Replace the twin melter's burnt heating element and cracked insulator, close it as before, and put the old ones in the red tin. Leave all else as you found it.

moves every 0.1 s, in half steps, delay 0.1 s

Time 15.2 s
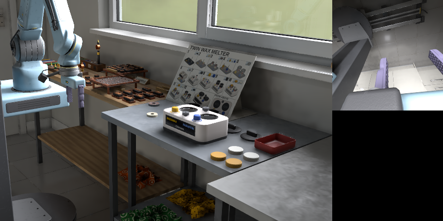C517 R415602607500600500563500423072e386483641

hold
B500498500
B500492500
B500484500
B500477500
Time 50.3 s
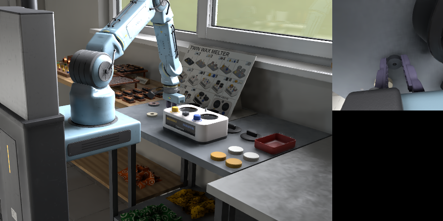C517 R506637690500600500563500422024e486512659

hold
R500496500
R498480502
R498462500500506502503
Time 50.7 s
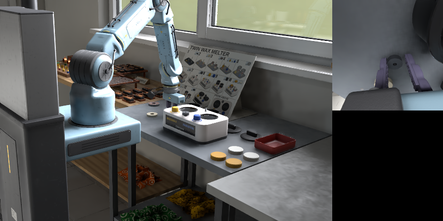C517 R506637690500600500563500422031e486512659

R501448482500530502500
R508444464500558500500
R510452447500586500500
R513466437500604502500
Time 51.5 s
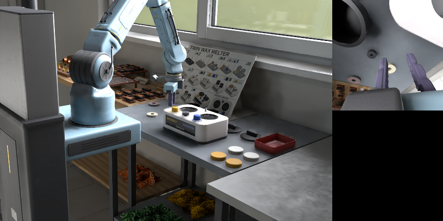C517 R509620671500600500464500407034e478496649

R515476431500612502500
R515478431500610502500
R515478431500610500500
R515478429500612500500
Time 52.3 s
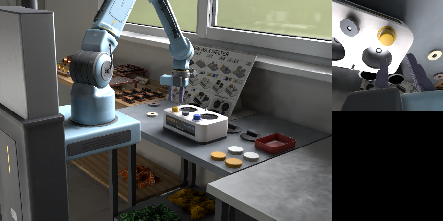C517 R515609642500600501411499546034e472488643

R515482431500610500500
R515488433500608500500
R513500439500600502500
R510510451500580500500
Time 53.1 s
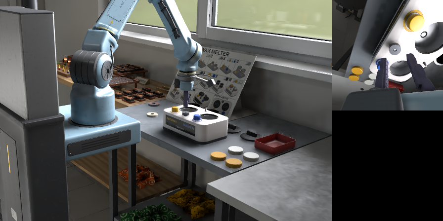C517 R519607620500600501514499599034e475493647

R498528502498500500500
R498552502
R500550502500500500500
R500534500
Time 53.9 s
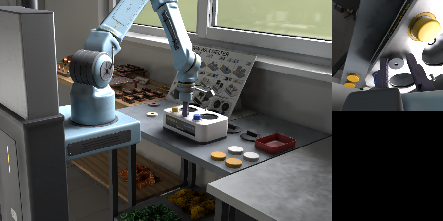C517 R519617621500600500514500599032e482500651

hold
hold
R500500500
R500500500500492500490
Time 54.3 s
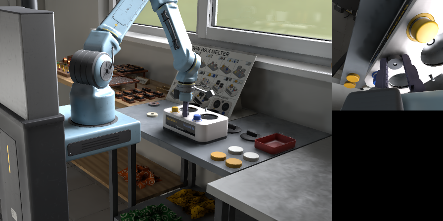C517 R519617621500600500514500599026e482500651

R504500500500450500500
R510500502500406498500
R510500504500386498500e524474451
R510500506500382500500e524474449
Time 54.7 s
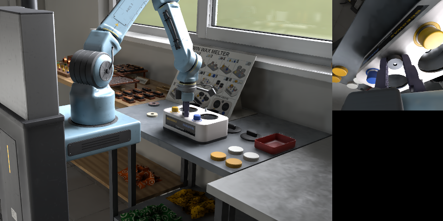C517 R520617621500600500478500598026e484497647

R506500510500382500500e522478453
R504500510500382500500e520482457
R503500512500384500500e518484459
R499500512498382500500e516486459
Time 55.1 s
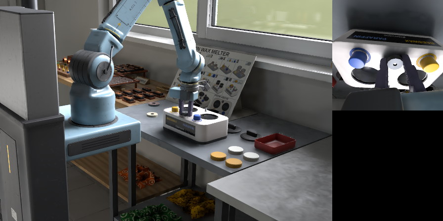C517 R522617623500600500411500545026e488493637

R497500512500382498500e514486461
R493500512500382498500e514488465
R490498510500382500500e512490465
R488498509500382500500e512490467
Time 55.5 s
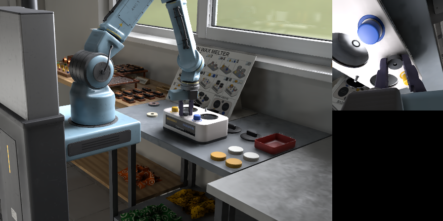C517 R522617625500600500409500459026e492490629

R486498507500382500500e511492469
R484498505500382500500e509492470
R484498501500384498500e507494472
R484498499500382498500e509494474
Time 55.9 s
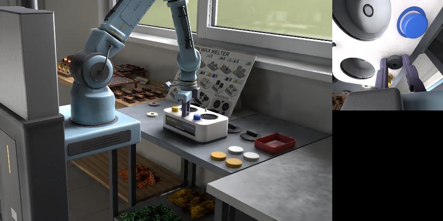C517 R520617627500600500484500401026e495488621

R484498495498382500500e509494474
R486498493498382500500e507496474
R488498491498384500500e507496476
R489498488498384500500e507496478
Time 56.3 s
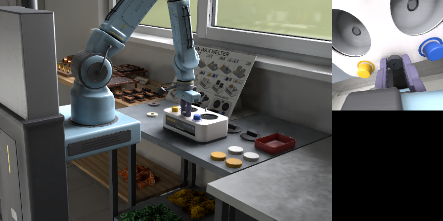C517 R517617627500600500567500425026e497488615

R493498486498382498500
R495498486500382498500
R497498486500384498500
R501498488500382498500
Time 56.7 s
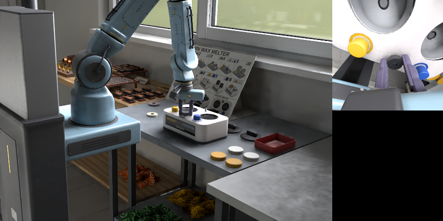C517 R516617624500600500600500504026e500488609

R503498488500384498500
R506498490500382498500
R508498492500382498500
R510498496500384500500
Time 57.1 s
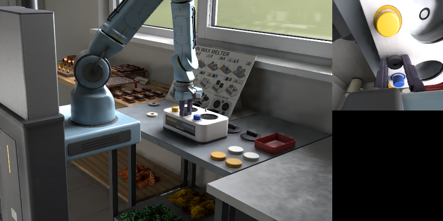C517 R517617622500600500561500580026e503489601

R510498498500384500500
R510498502500386500500
R508498504500388500500
R506498506500394500500
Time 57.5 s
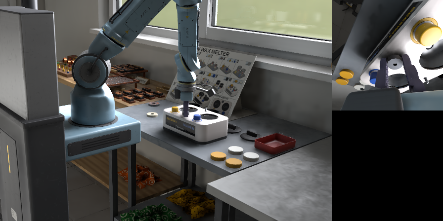C517 R519617621500600500489500599026e507491593

R504498506500426500500e518516463
R500498504500468500500
hold
hold
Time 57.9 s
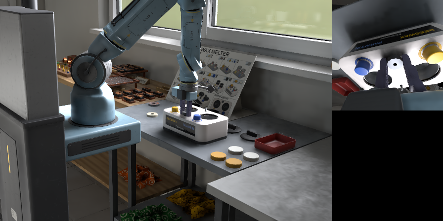C517 R521617622500600500439500579026e510494586

R498498500500502500510
R500498496500508500508
R496500494500544502500e485486525
R492500490500584502500
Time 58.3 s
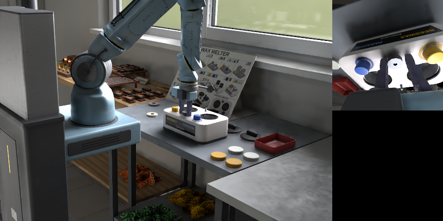C517 R521617621500600500444500583034e509492588

R488500495500604500500
R486500497500608500500
R484500503500610500500
R484500505500616500500
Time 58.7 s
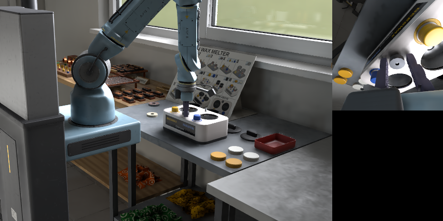C517 R519617620500600500506500600034e506490595

R486500507500618500500
R488500511500620500500
R491500512500620500500
R493500514500620500500
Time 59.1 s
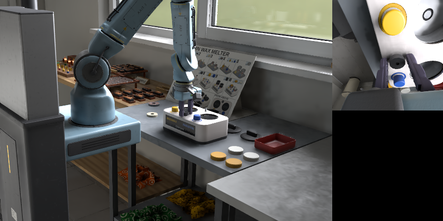C517 R516617622500600500581500559034e501488605

R497500516500618500500
R501500518500618500500
R505500516500620500500
R509500516500618502500
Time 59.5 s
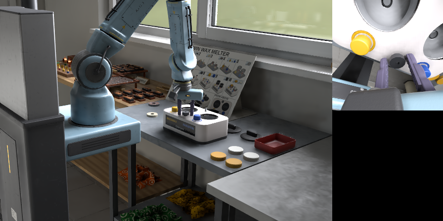C517 R515617626500600500592500462034e497487614

R513500513500618502500
R512500509500618500500
R514500505500618500500
R516500503500620500500
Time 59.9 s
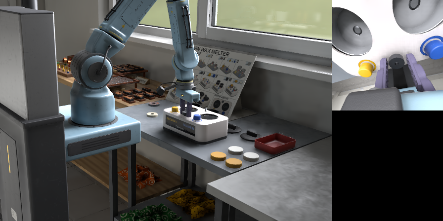C517 R517617628500600500539500408034e495488618

R516500499500618502500
R516500495500618502500
R516500491502618500500
R512500489500620500500
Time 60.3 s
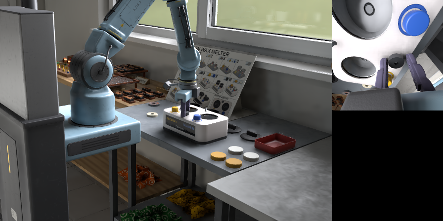C517 R521617628500600500452500412034e494489624

R507500486500618500500
R507500486500618500500
R503500484502616502500
R499500484502618502500
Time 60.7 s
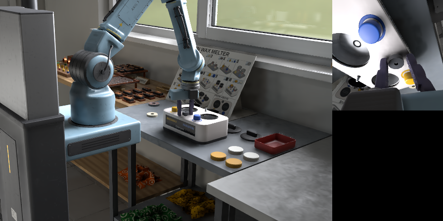C517 R523617624500600500400500494034e490491633

R495502484500618500500
R489500486500620500500
R490500492500592500500
R494500498500544500500
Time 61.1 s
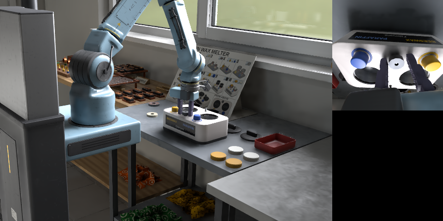C517 R522617622500600500425500566034e487494639

R498500504500484500484
R502500508500426500500
R505500512500390500500
R503500514500378500500
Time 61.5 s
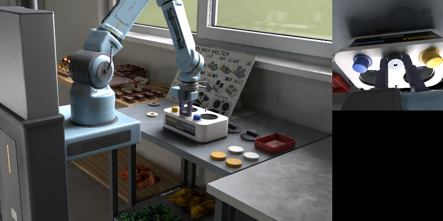C517 R521617622500600500422500563027e487494639

R501500514500378500500
R497500514500378500500
R493500514500378500500
R491500512500376498490
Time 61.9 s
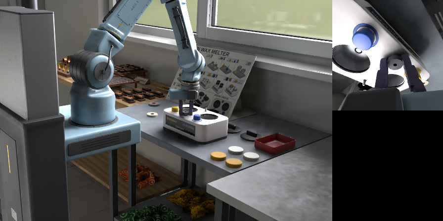C517 R522617624500600500402500480026e491491631

R486500511500378498500
R484500509500378500500
R482500505500376500500
R482500501500376500500
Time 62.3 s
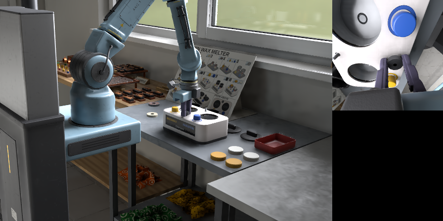C517 R521617627500600500455500411025e494489624

R482500497500378500500
R482500495500376500500
R484500491500376500500
R485500489498378500500
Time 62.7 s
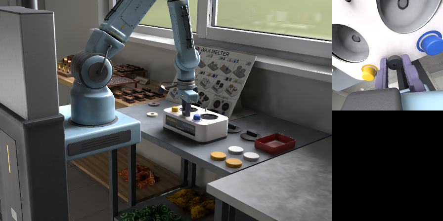C517 R518617627500600500542500409025e496488618

R489500486498378498500
R491500484500376498500
R495498484500378500500
R499498484498380500500
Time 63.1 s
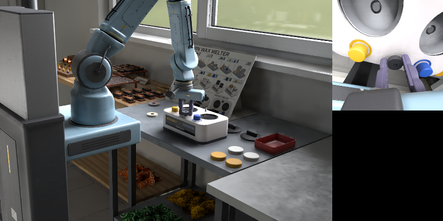C517 R516617625500600500597500478025e498487612

R503498484498378500500
R507498486500380498500
R509498488500378498500
R512498489500376500500
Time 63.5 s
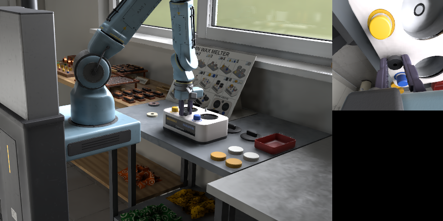C517 R516617623500600500579500561025e501488605

R512498493500380500500
R514498497500386498500
R514498499500386498500
R512498503500388500500
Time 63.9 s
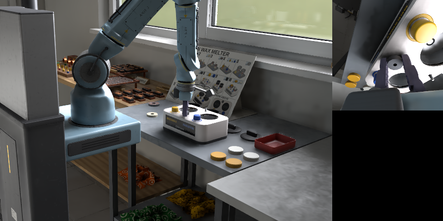C517 R519617621500600500503500600025e506490595

R510498504500400500500e526520449
R506498504500440500500e518516461
R502498502502480500500
hold
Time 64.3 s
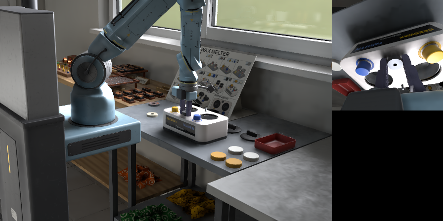C517 R521617622500600499440501580025e510493586

hold
R500498500500500500510
R502498498500508500508
R496500494502544502500e485486525
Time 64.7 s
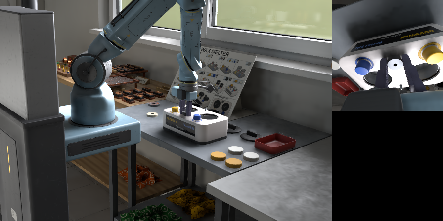C517 R521617622500600499439501579029e510493586

R492502492502584500500
R488500497500602500500
R486500497500608500500
R486500499500610500500
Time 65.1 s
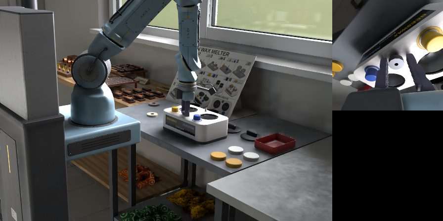C517 R519617621500600500486500599034e506490593

R484500505500616500500
R486500509500618500500
R487500513500620500500
R491500512500620500500
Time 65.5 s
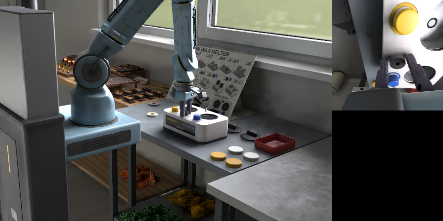C517 R516617621500600500566500575034e502488602

R495500514500618500500
R497500516500618500500
R501500518500620500500
R505500516500620500500
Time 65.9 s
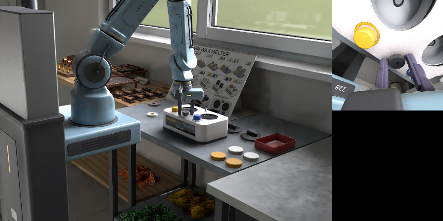C517 R515617624500600500600500495034e498487611

R507500516500620502500
R511500512500618502500
R514500509500620500500
R516500507500618500500
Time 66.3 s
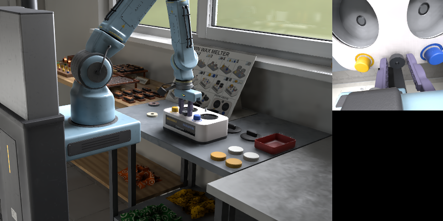C517 R517617627500600500558500419034e496487617

R516500503500618500500
R516500497500620500500
R516500495500618500500
R514500493502618500500
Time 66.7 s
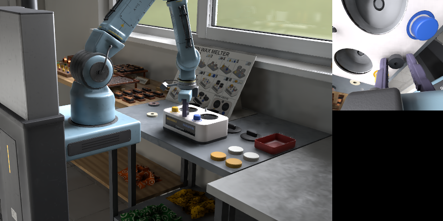C517 R520617628500600500462500408034e493489624

R512500489502618500500
R509500486500620502500
R505500486500618502500
R503500484500616500500
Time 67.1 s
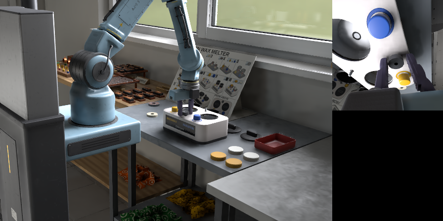C517 R523617626500600500407500462034e492490629

R499500482500618500500
R495502484500620500500
R489500488502616500500
R490500492502592500500
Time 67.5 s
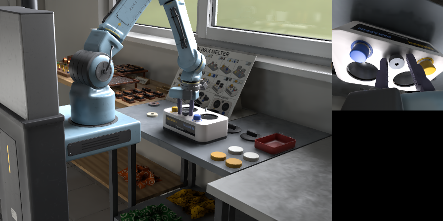C517 R522617622500600500418500557034e487494639

R494500498500546500500
R498500504500484500484
R502500508500424500500
R505500512500390500500
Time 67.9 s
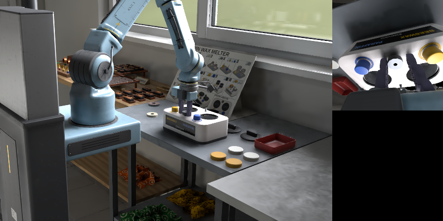C517 R521617622500600500429500571027e487493639

R505500514500380500500
R501498514500378500500
R499498514500378500500
R495498514500376500491
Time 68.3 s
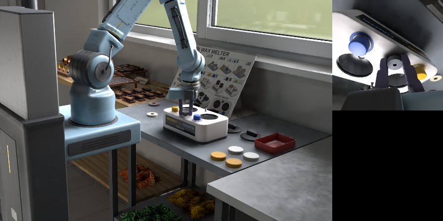C517 R522617624500600500400500501024e490491633

R491498512500378498500
R488498511500378498500
R486498509500380500500
R484498505500380500500
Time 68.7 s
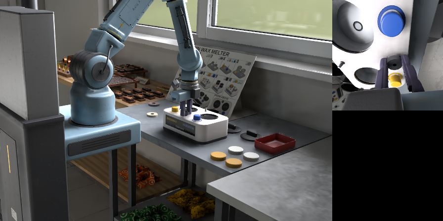C517 R521617626500600500438500422024e493489625

R484498503500380500500
R482498499500380500500
R484498495500380500500
R484498493500380500500
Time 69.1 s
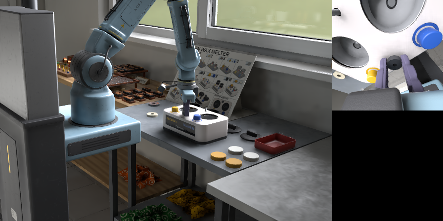C517 R519617627500600500533500406024e496488618

R485498489500380498500
R489498486500380498500
R491498484498380500500
R495498484498380500500
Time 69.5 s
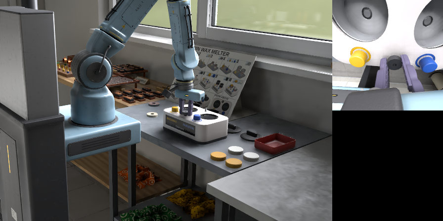C517 R517617626500600501590500457024e497487613

R497498484500380498500
R501498484500382498500
R505498486498380498500
R507498488500378498500
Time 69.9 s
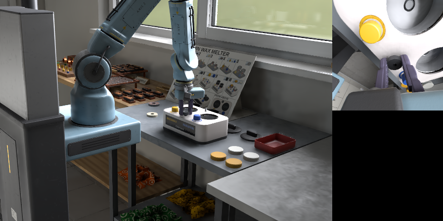C517 R516617623500600500590500543024e500487606

R510498490500380498500
R512498491500382498500
R512498495500386500500
R512498497500388500500
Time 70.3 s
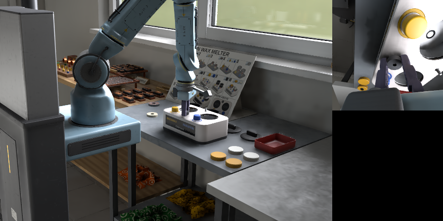C517 R518617621500600500513500599024e506490595

R512498501500390500500
R510498504500402500500e524520453
R506498502500442500500e516514465
R502498500500480500500
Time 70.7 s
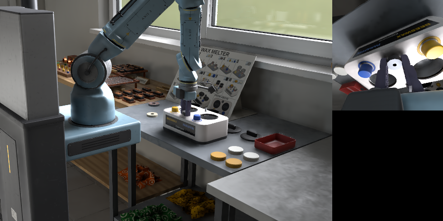C517 R521617622500600500447500584024e509493588

hold
hold
R502498500500502500510
R500498498500508500500
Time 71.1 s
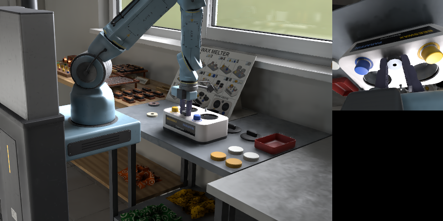C517 R521617622500600500439500579024e510493586

R496500494500546500500e483486527
R492500492500586500500
R488500497500606500500
R486500497500608500500
